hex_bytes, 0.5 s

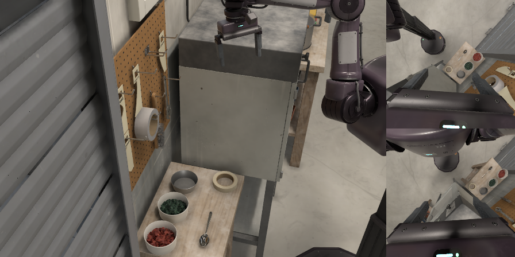R 493 607 1362, 0 100 0, -87 0 -49, 110. L 141 655 1164, 13 99 -11, -94 9 -33, 110. Camera 1422, 0 63 78, 100 0 0

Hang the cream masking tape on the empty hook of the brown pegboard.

8008008008008008000007439E6A908EBA76B85000
